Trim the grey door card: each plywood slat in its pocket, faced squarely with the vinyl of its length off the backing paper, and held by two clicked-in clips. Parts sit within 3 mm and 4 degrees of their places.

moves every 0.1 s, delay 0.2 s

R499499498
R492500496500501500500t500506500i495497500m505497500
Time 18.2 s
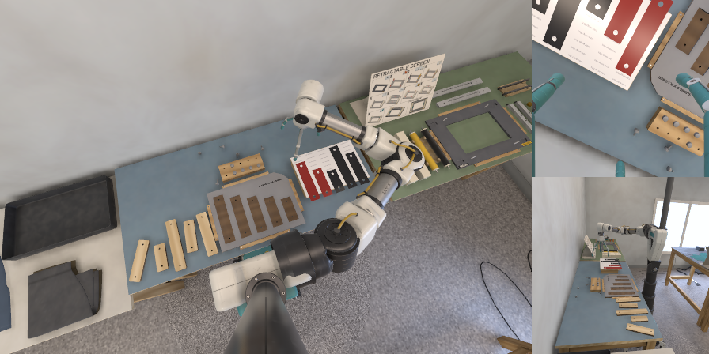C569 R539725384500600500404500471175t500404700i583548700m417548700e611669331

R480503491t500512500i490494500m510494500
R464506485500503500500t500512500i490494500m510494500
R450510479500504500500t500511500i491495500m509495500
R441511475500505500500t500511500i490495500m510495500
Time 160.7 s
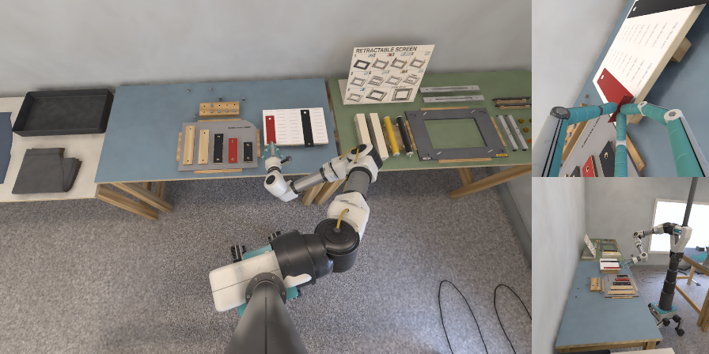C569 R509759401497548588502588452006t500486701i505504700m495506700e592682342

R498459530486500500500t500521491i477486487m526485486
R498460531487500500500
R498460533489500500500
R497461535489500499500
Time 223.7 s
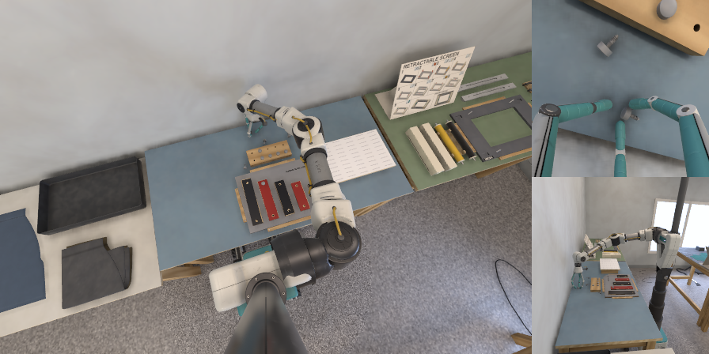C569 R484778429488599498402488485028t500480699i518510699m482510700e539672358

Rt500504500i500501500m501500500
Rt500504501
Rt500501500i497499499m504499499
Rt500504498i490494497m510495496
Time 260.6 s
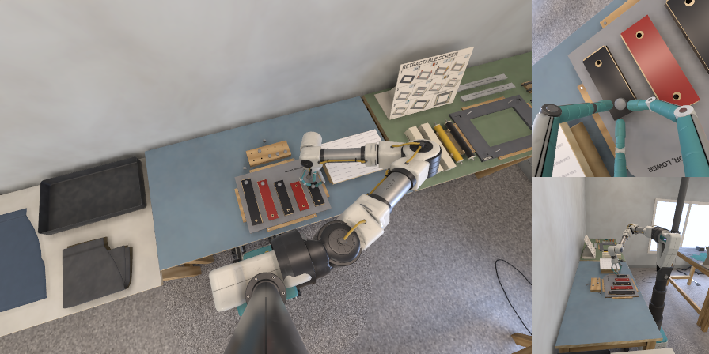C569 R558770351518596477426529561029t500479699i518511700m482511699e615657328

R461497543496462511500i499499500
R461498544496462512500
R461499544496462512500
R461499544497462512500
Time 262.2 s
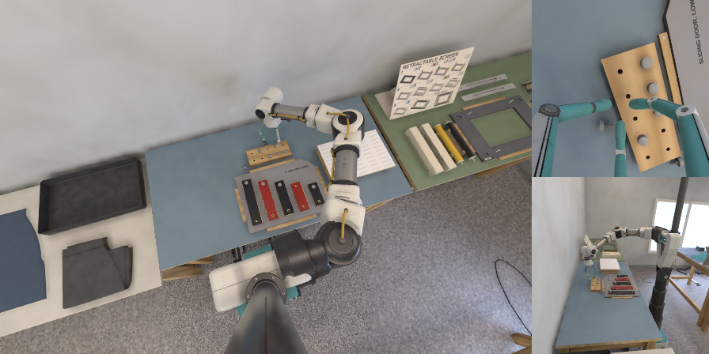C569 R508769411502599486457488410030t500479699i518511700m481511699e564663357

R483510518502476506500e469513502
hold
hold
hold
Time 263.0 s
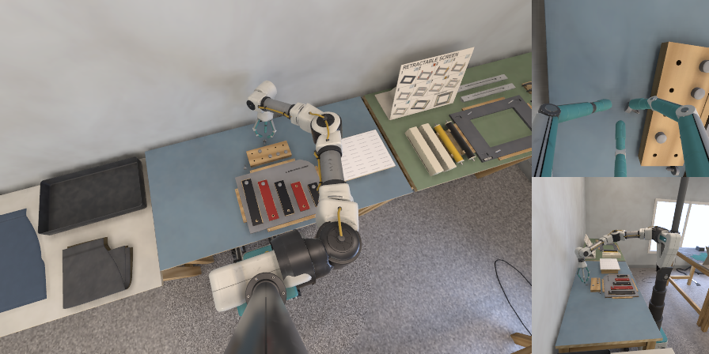C569 R501772420498599488488488401030t500479699i518511700m481511699e553667358

R500515491
R500515492
R500513494501501500500
R499512495
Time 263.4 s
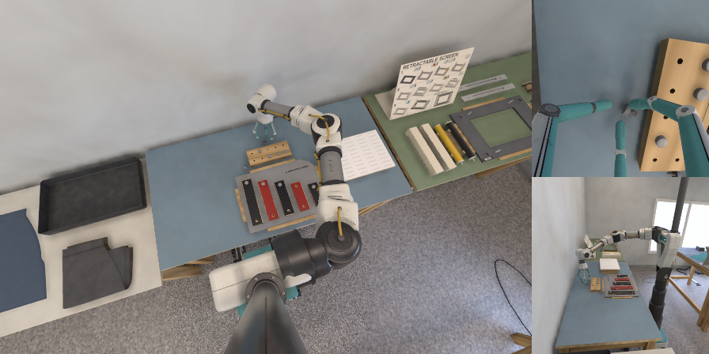C569 R501776418498599488488487402030t500479699i518511700m481511699e554669358

R499508496
hold
R499500498
hold
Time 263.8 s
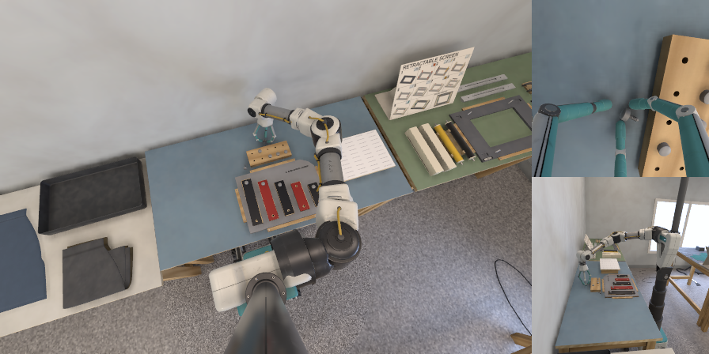C569 R501780417498599488487488402030t500479699i518511700m481511699e554671357

hold
Rt500504501i495497500m504497500
Rt500509501
Rt500504500i495497500m504497500
Rt500505500i495497500m504498500
Rt500502499i497498499m503499499
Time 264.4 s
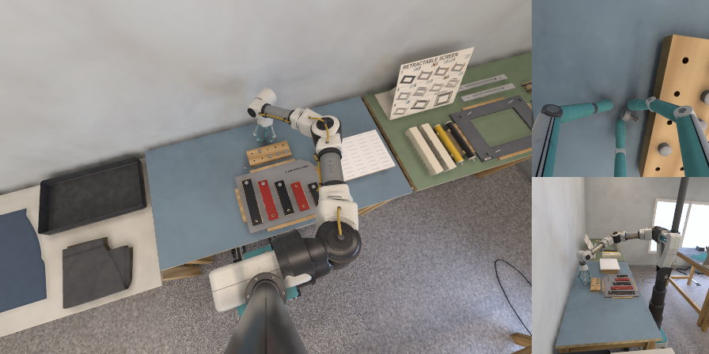C569 R501780418498599489487488402020t500485700i515508700m484509700e554671357

Rt500508498i491495496m509495497
Rt500512495i484491492m517491493
Rt500514494i479489491m521489491
hold
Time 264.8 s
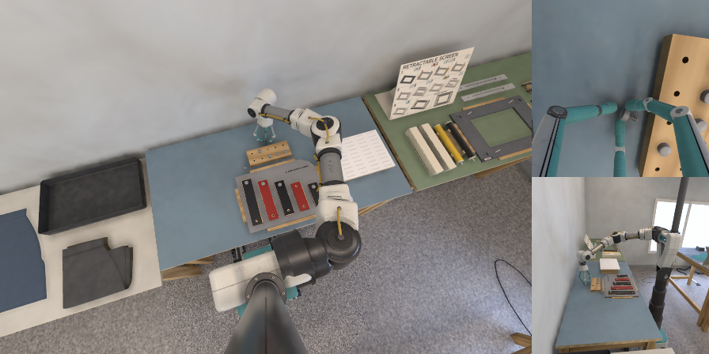C569 R501780417498599488487488402013t500491698i513505699m485506699e554671357

Rt500507497
R500495499
R500490500i480493492m521493492
R500484500t500507498
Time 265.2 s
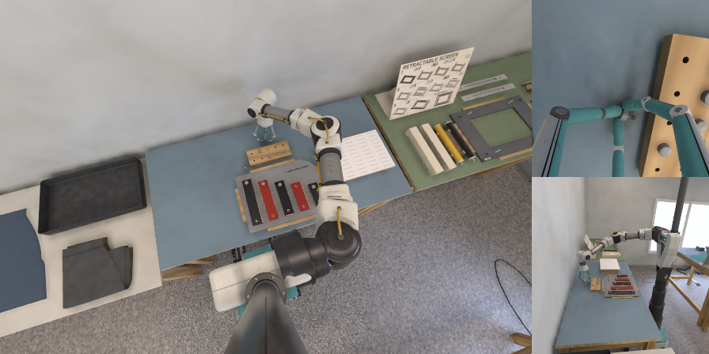C569 R501780417498599488487488402008t500496696i512503698m486504698e554671357

R500481500
R500484500
R500490500i480494492
hold
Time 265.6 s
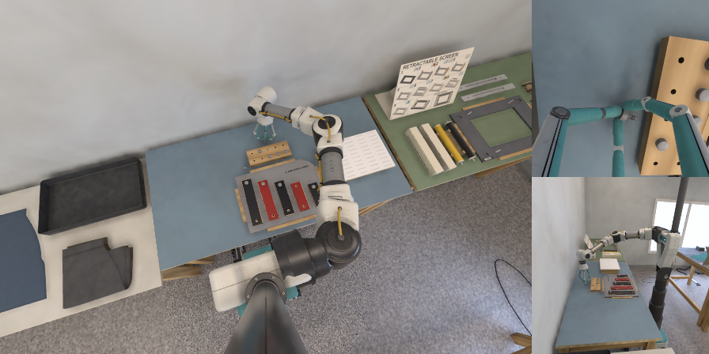C569 R501775418498599488487488402008t500496696i512503698m486504698e555669358

R499497499i479494492
hold
hold
Rt500506498
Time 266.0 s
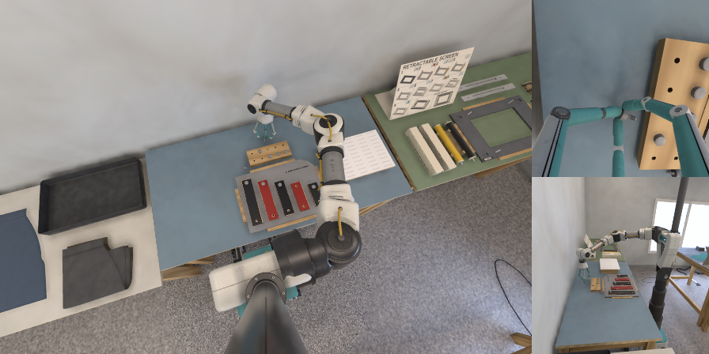C569 R501774418498599488487488402008t500496696i512503698m486504698e555668358

R500496498500500499500
R501486494500503497500m521494492e500490502
R503475489500506494500
R509472477502513487500
R514478465505520480500
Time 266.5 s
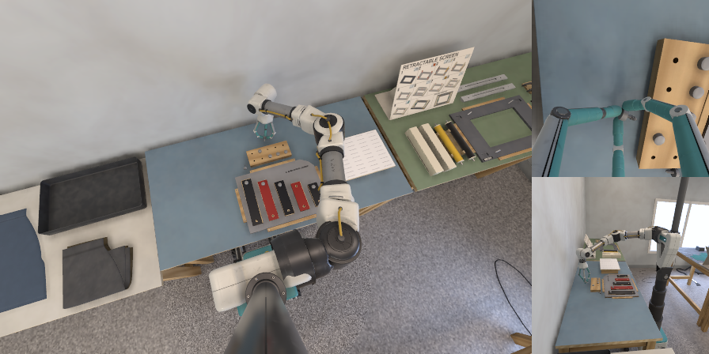C569 R501772417500599488485488402008t500496696i512503698m486504698e556665358

R518488456507524476500
R520495452508527474500m522494492e500487501
R521498451508527473500e491492502
R522500450509528472500i479495492e485494502
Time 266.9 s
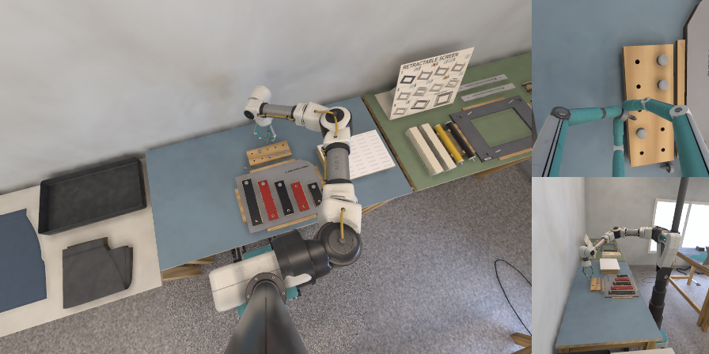C569 R507766407518598492463499407008t500496696i512503698m486504698e560659358

R522500451509528472500
R523501451510528472500i478495492
R523502450513526472500
R523502449517523473500e480507501
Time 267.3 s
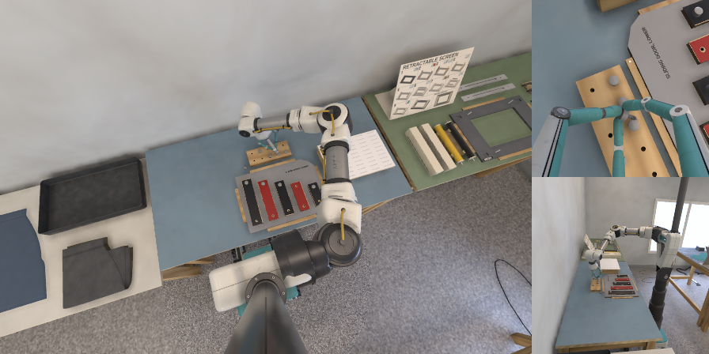C569 R517765391545589491439523424008t500496696i512503698m486505698e555657359

R523502448520520473500e477508501
R523502449522518473500
R523502449523518473500
R523503450524517473500
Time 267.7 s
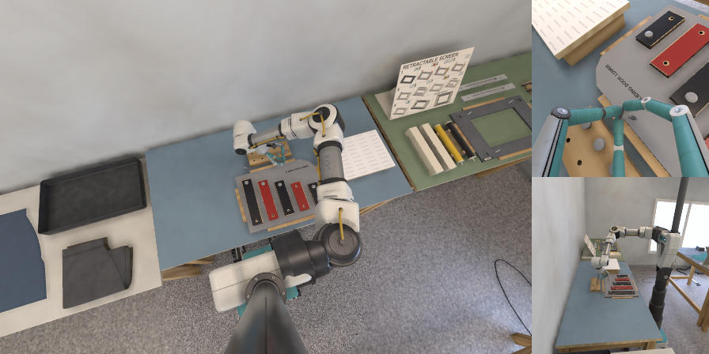C569 R526765374568573491434555449008t500496696i512503698m486505698e548659360

R524503451524517473500
R524504452524517473500
R520508460522514476500e474530492
R514512469519511480500e476528491
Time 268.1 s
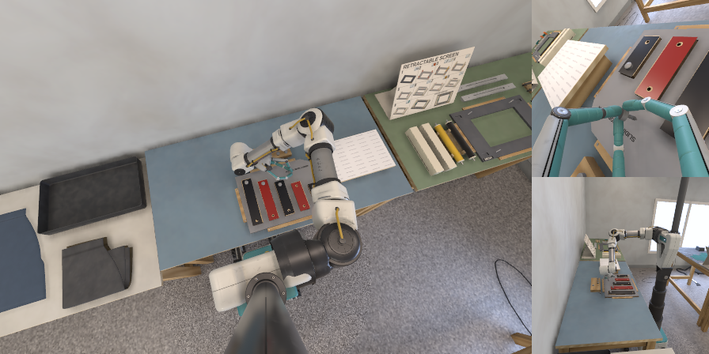C569 R535765358586551493449583480008t500496696i512503698m486505698e540666359

R508510481512506487500
hold
R501501496502501498500
Ri477495492
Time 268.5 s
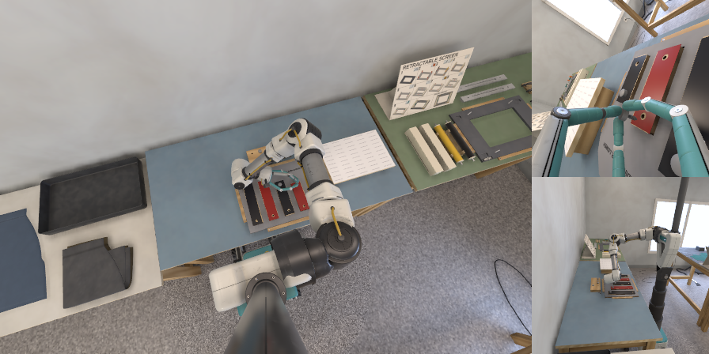C569 R541768348594533491467594502008t500496696i512503698m486505698e533675356

Rt500505498
hold
R499500499501500500500
R500502498502500500500m522494492
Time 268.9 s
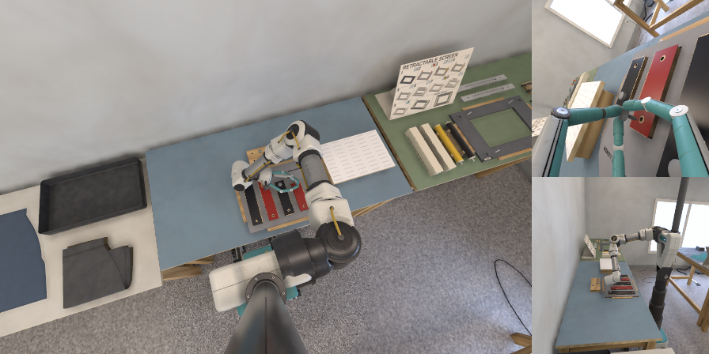C569 R541768348594532490468595503008t500496696i512504698m486505698e533675356

R500504496504500500500
R499505495504500500500
R499504496504500500500
R501504498i477495491
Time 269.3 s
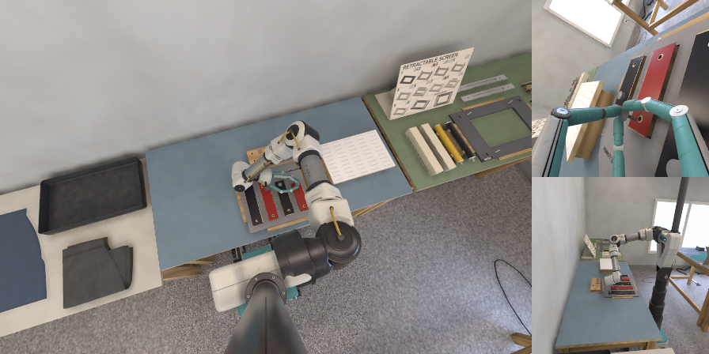C569 R541769348594533491468595506008t500496696i512504698m486505698e533676356

R502503499
R503503499
R502502499m523495491
R501503499
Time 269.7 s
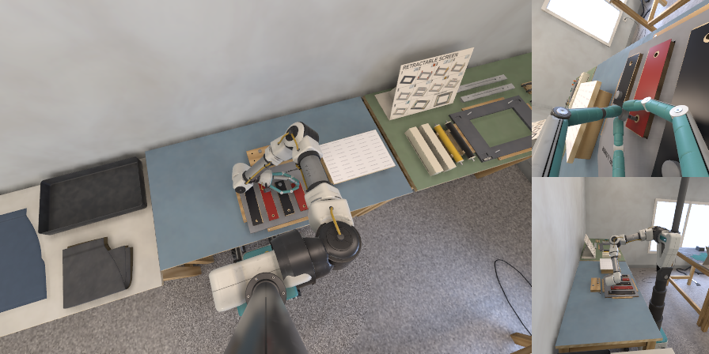C569 R542771348594533492468594508008t500496696i512504698m486505698e533677356

R500503499
R499504499m522495492
R498503499
hold
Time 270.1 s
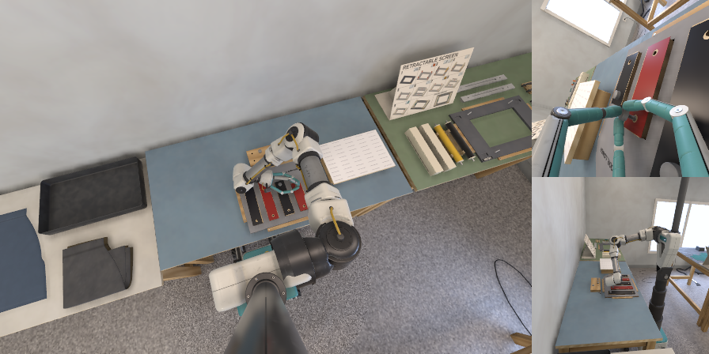C569 R542772348594533492468594508008t500496696i512504698m486505698e533678356

R499500499t500504499
hold
Ri476495491m523494492
hold
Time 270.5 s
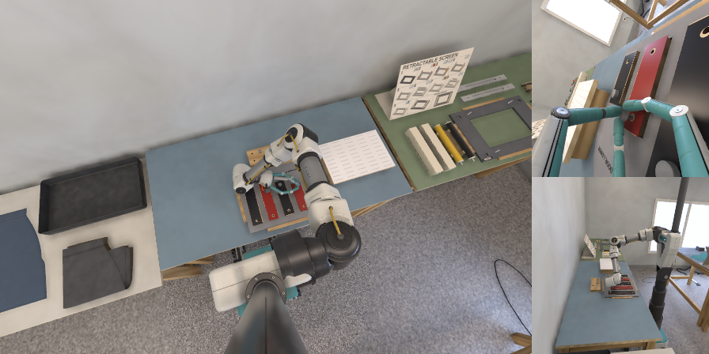C569 R542773348594533492468594508008t500496696i512504698m486505698e533678355

Rt500503499i482496494m517496494
R499498499t500501499i494499498m506499498
Rt500499500i501500500m499500500
R499497499t500499500i501501500m499501500
Rt500498500i501501500m499501500
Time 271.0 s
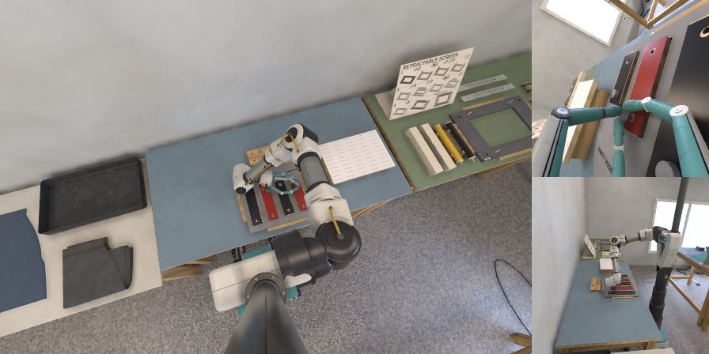C569 R542773348594533492468594508009t500496696i512504698m485505699e533678355

R500497499t500497500i501501500m499501500
R500496499500500501500t500491501i505504500m496503500
R501490499500500509500t500488502i506505500m495505500
R502484499501500519500t500489502i504505500m496504500
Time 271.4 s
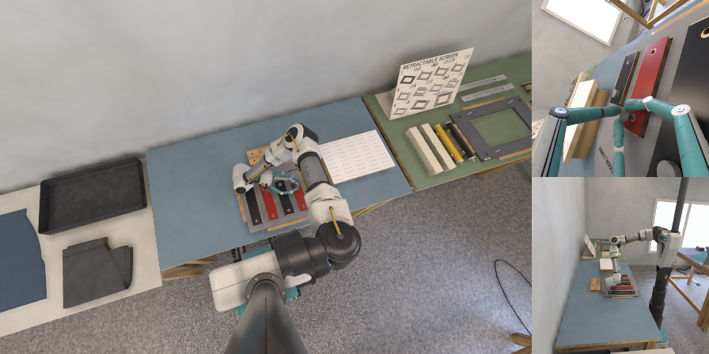C569 R542772348594533492468594508014t500493696i515505699m483507699e533678356

R503483499501500528500t500493502i501502501m500502501
R504486499502500533500t500496501i499501501
R504489498502499535500e579456500
R504491498501499536500m501500500e591469489
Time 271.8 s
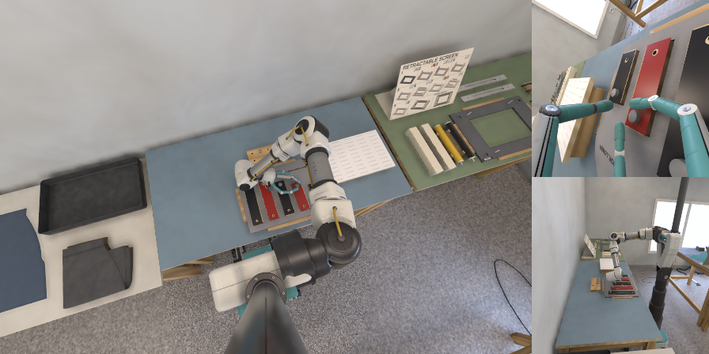C569 R542770348585552493448585509031t500480699i519510699m480511700e550666359

R504491498501499536500e603484476
R505492498501500536500e608497463
R505494499502500532500e597505457
R505495500502500526500e576504459
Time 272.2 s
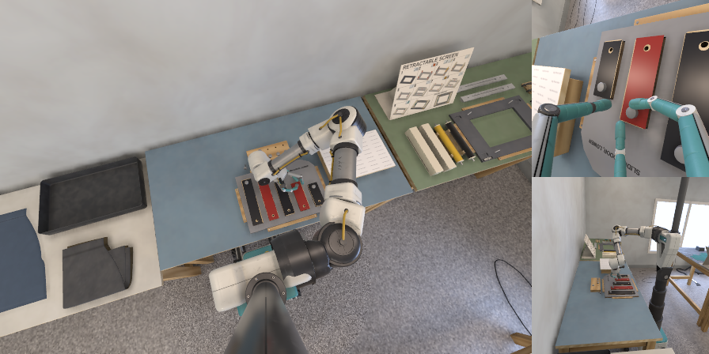C569 R542769348557582495418557509030t500479699i518511700m481511700e581658353

R502496500501499516500e548503471
Re525500484
R498498499500500503500
hold
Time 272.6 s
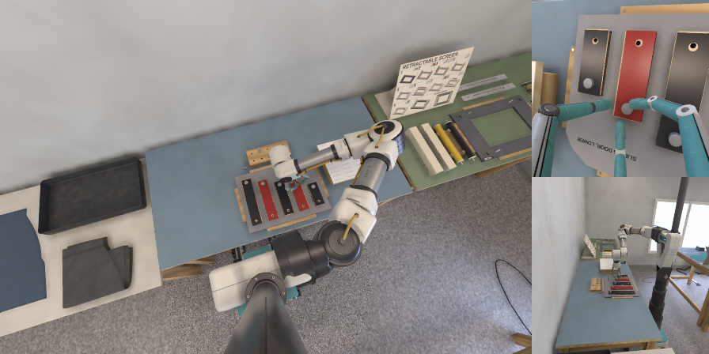C569 R540768348532595497406532510030t500479699i518511700m481511700e598659343

hold
hold
R500500498t500504501i496498500m505497500
R500502499
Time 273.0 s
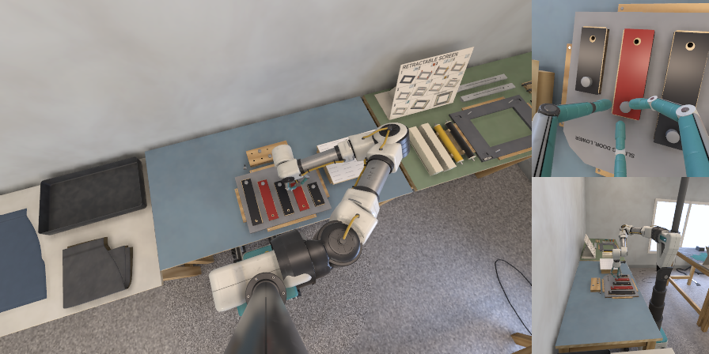C569 R540768348530595496405531510030t500479699i518511700m481511700e600659342

R500503499t500505500i496497500m505497500
R499504499t500506500i496497500m505497500
R499504499t500506500i496497500m505497500
R499504498t500505500i495498500m505497500
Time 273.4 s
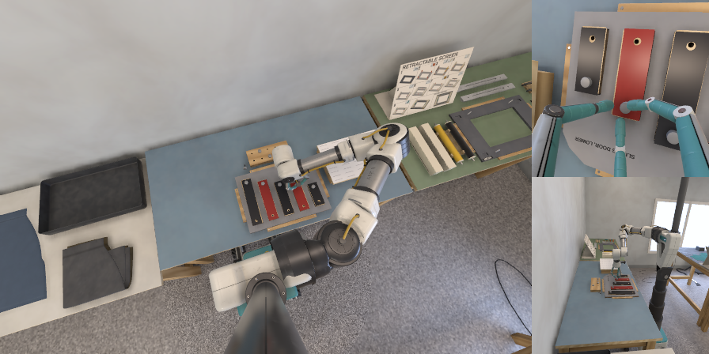C569 R541769348530595496405531510020t500483700i514508700m486508700e600660342

R499503498t500506500i495498500m505497500
R499504498t500506500i495498500m505497500
R499508499t500506500i496497500m505497500
R499512499t500505500i496497500m505497500
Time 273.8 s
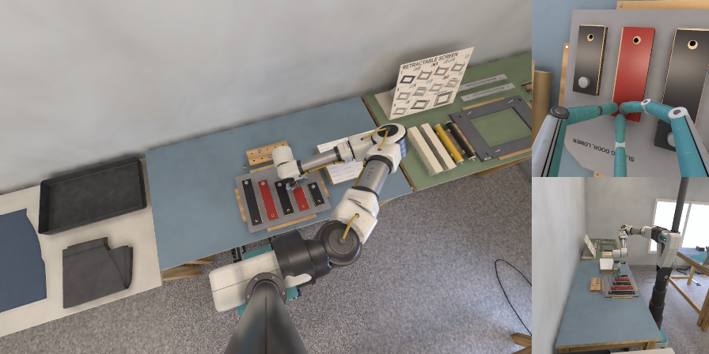C569 R541771348531595496405531510006t500491700i509505700m492504700e599660343

R500515499i496498500
R502519498t500503499i499501500m502501500
R503519498t500509496i494500498m507500498
Rt500510496i494502499
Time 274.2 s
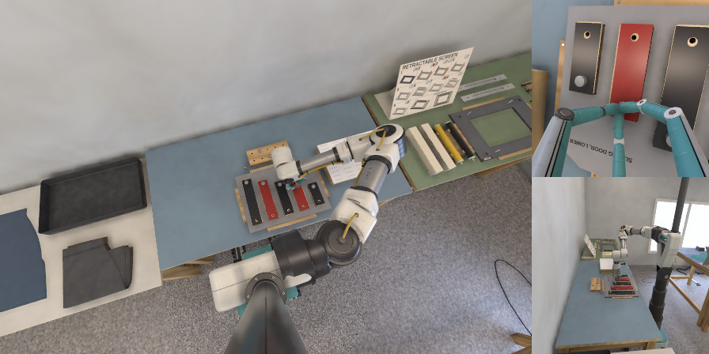C569 R540773349530595497405530510001t500492701i507499698m495498699e599662344

Rt500517494i486499498m514498497
Rt500514496i491502500m510501499
Ri491502500
hold
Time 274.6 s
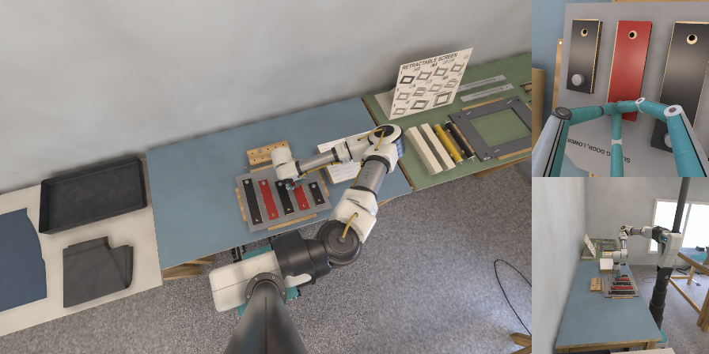C568 R540774351531595497405531510002t500491701i505496696m495496696e599662345

R506511498t500511496i494503500m508501500
R506504498t500502498i502507502m499506502
R504492499500501500500t500492499i510512503m490512503e507492497
R501474502501503501500t500488499i513513503m486513503
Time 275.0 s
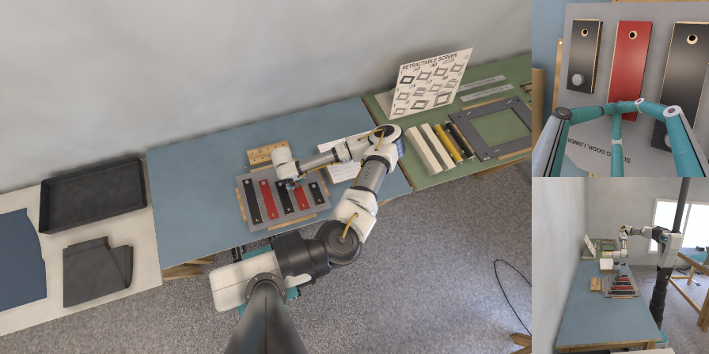C568 R541773350531595497405531510001t500491700i506497696m495497696e600662345

R491465514502509502500t500489500i515513503m484513503
R479466531504517504500i507506501m492505501
R469478546504524505500i502501500m498501500
R463488556505528506500i499499500m501499500e477493515
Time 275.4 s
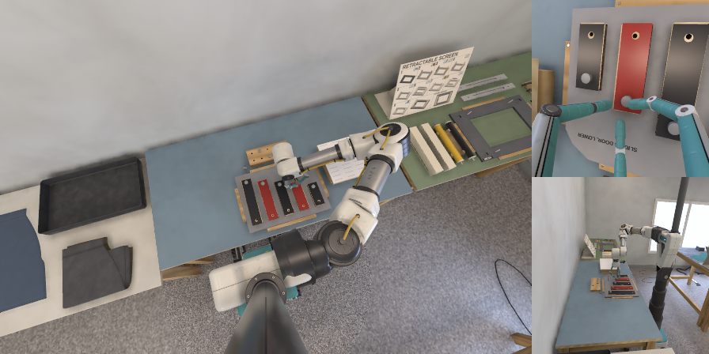C569 R538765353528596496406528519032t500479700i520512699m480512700e599657343

R461494559505529506500
R462497559505529507500
R462498559506529507500
R463498559506530507500
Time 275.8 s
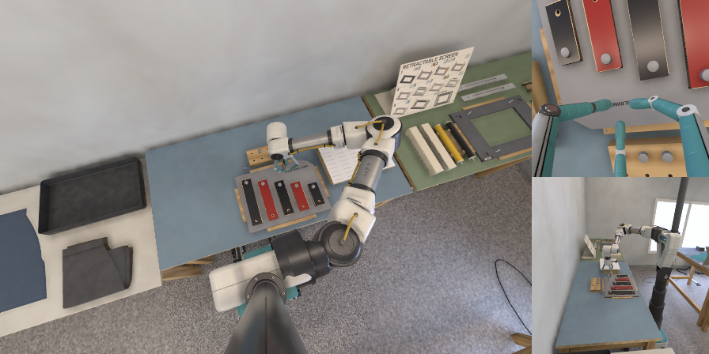C569 R525763372520598493416521549030t500479700i519511699m481511700e590656348

R462498559506530507500e468505514
R463498559506530507500e465505514
R462498559506529507500
R462498559506529507500
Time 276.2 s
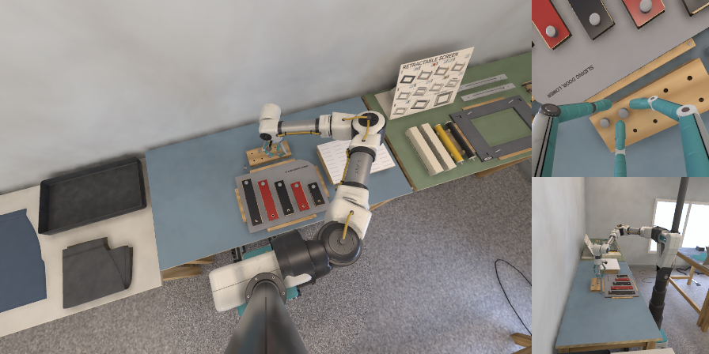C569 R513763392511599494436511576030t500479700i519511699m481511700e579658353

R465499554506527506500
R470499547505524505500
R478499534505517504500
R487499518503510503500
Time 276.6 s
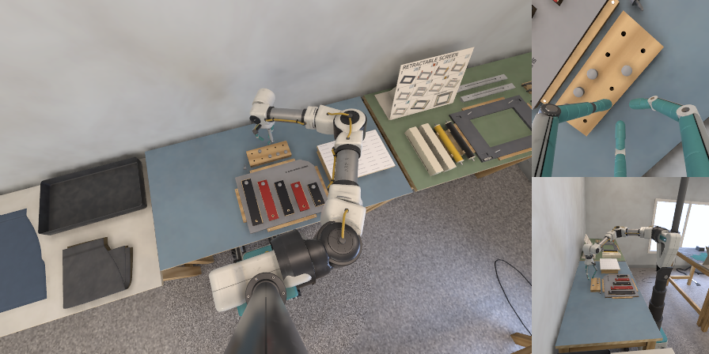C569 R501763411503600497463503593030t500479700i519511699m481511700e567661357

hold
hold
hold
hold
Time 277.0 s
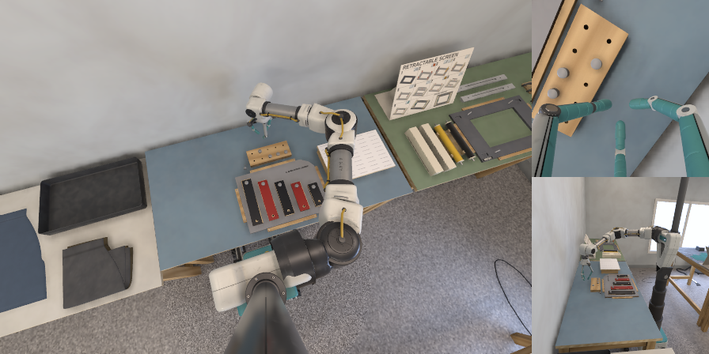C569 R498763416500600499471501596030t500479700i519511699m481511700e563662357

B496500500
B484500500
B468500500
B455499500
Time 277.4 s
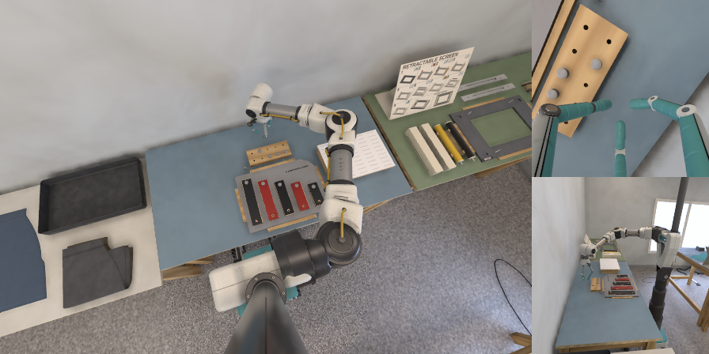C569 R498764415500600499471501596030t500479700i519511699m481511700e564662355

B449499500
B451499500
R499500501 B460500500
B474500500
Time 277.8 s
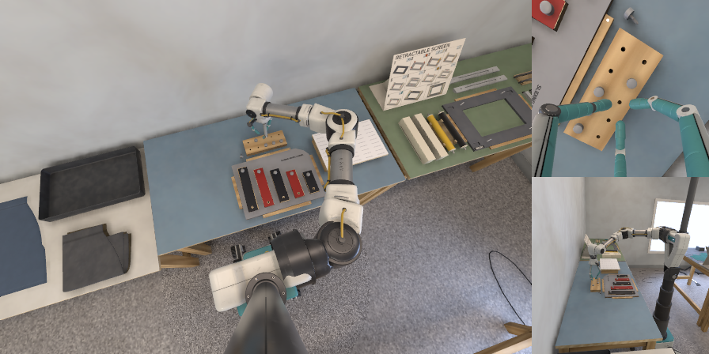C569 R498762417500600500471500596030t500479700i519511699m481511700e563662360

hold
hold
hold
hold
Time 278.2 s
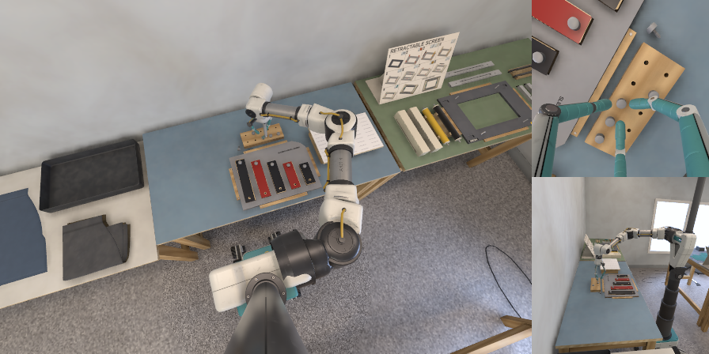C569 R498763417500600500471500596030t500479700i519511699m481511700e563663358

hold
hold
hold
R501511499
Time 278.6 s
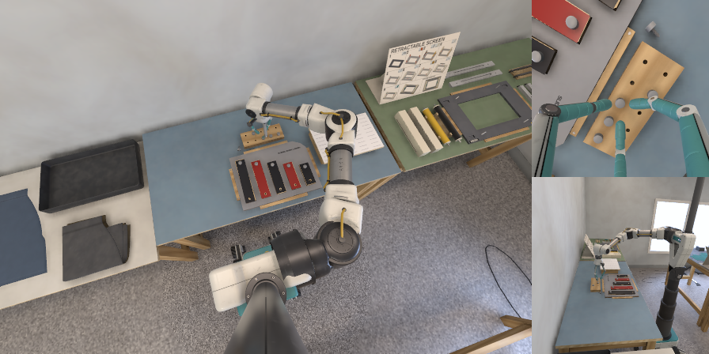C569 R498763417500600500471500596030t500479700i519511699m481511700e563662357

R502522499
R502522499
R501513500
hold
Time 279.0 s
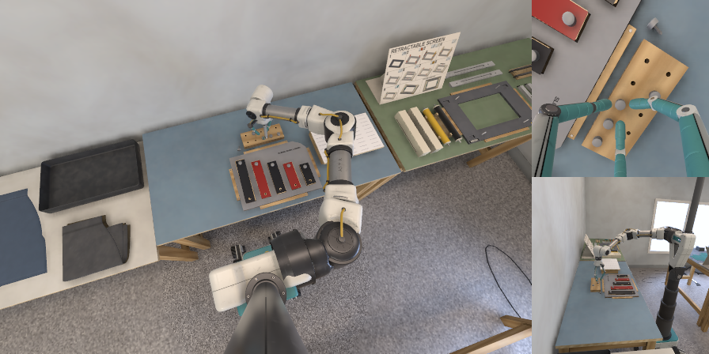C569 R498768417500600499471501596030t500479700i519511699m481511700e563665357

hold
hold
R501506499501501500500
R502512499
